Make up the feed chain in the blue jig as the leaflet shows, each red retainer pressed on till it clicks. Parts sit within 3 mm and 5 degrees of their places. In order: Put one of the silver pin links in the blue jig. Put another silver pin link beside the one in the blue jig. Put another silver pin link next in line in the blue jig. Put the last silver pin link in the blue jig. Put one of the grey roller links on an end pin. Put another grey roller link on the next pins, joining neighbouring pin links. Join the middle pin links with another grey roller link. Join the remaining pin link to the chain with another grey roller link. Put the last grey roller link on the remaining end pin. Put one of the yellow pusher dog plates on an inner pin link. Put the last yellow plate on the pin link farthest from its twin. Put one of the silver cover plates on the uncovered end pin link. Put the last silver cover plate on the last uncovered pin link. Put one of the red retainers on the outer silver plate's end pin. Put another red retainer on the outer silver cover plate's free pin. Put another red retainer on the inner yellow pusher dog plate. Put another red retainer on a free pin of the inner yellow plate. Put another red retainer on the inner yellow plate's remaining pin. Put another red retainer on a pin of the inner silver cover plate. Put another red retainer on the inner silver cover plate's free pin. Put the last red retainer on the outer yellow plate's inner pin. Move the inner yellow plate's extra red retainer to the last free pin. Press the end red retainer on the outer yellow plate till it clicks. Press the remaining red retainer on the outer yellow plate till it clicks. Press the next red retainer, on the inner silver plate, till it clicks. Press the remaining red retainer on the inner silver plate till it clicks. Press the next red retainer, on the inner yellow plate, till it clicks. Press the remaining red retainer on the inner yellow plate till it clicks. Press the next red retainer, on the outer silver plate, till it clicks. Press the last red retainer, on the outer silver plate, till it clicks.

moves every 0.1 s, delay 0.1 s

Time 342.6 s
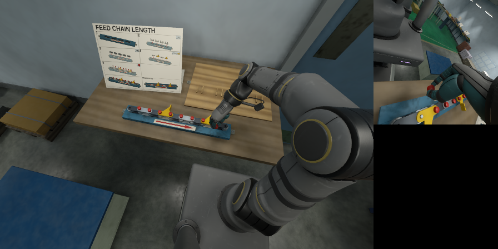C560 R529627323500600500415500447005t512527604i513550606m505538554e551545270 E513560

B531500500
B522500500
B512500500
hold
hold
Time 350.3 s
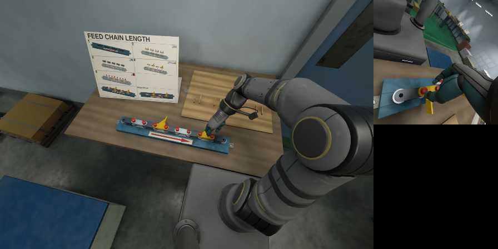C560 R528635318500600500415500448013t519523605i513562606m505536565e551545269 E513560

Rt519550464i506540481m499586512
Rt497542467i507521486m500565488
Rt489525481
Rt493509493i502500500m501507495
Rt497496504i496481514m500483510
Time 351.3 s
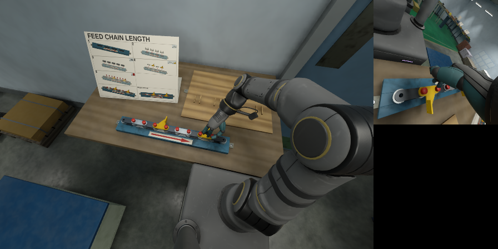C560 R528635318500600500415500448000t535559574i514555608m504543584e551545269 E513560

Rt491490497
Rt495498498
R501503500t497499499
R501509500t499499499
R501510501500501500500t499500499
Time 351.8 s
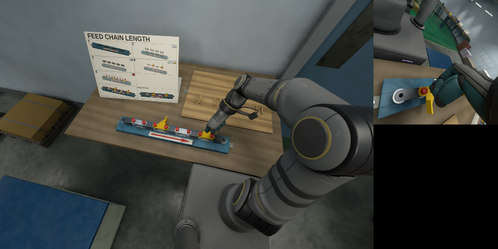C560 R528635318500600500415500448000t519537569i515540605m505537563e551545270 E513560

R501504502500504500500
R501499503500506500500i500501501
R501499504500507500500
R501503504500505500500
R501506503
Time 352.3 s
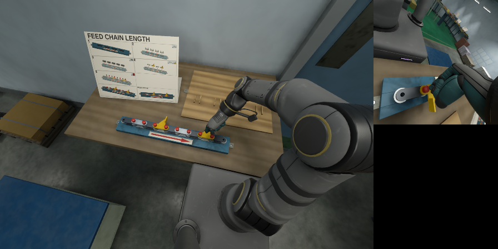C560 R528637319500600500412500453000t518537568i515540604m505537563e552545270 E513560

R501509501
R501512500
R501511500
Ri500499500
hold
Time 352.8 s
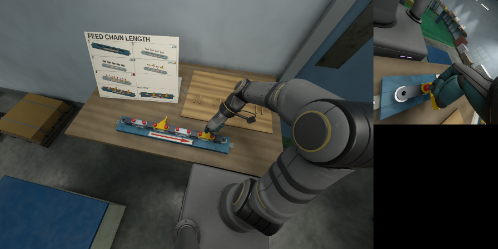C560 R528640319500600500411500455000t518537568i515538604m505537563e553546272 E513560

hold
R502500501i499504501
R499494502
R488490504i499503501
R475489506
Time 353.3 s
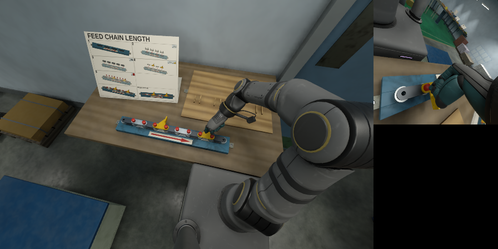C560 R527639320500600500411500455000t518537568i515539604m505537563e552546272 E513560

R468493507
R468499507
R478504506
R489508503
R497511501
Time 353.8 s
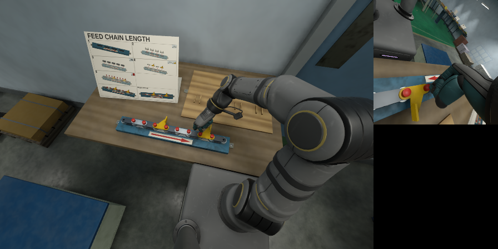C560 R516638322501600500411500455000t518537568i514541605m505537563e551546274 E513560

R500512500
R501509500
Ri500501500
hold
hold
Ri500501500
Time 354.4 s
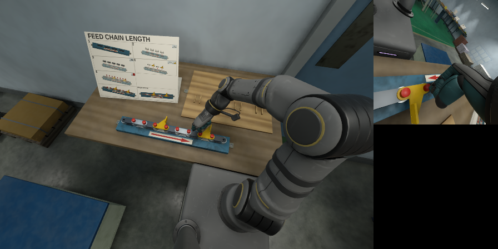C560 R515640323500600500411500455000t518537568i515537604m505537563e552547276 E513560

hold
R503503501
R502496501i500502501
R495492502
R482489505i499503501
R471491507
R467496508i500501500
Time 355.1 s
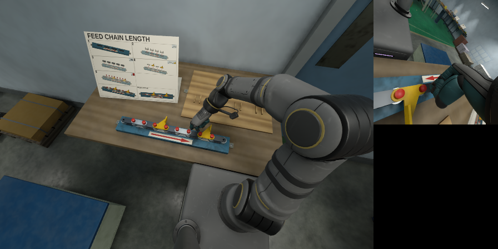C560 R512638323500600500411500455000t518537568i514540605m505537563e551547275 E513560

R473502506
R484506504
R493509502
R499512501i500501500
R501511500
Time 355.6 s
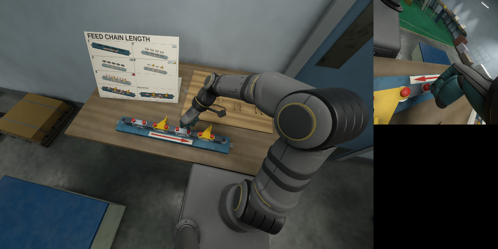C560 R503639325501600500411500455000t518537568i515538604m505537563e550549280 E513560

Ri499500500
Ri500501500
hold
Ri499503501
Ri499503501
R502505500i499504501
R501500501i499505502
R499493501
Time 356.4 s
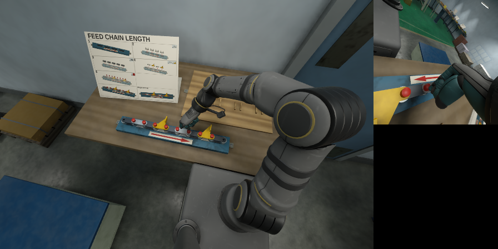C560 R503640325500600500411500455000t518536568i515537603m505537563e551549281 E513560

R488490504i499505502
R476489506i499505501
R468494508i500501500
R468499508i500499500
R478504505
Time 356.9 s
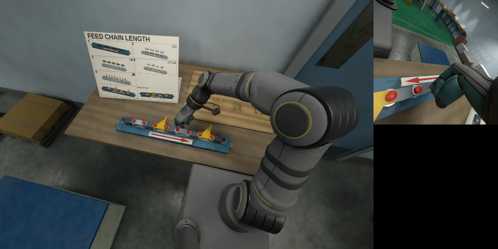C560 R495637327501600500411501455000t518537568i514542605m505537563e549550284 E513560

R489508503
R498511501
R501512500i500499500
R501509500
hold
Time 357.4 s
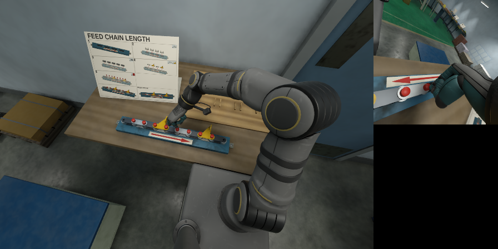C560 R491640328500600500411500455000t518537568i514540605m505537563e548552286 E513560

hold
hold
R502500501
R500494501
R489491504i500502501
R476489506
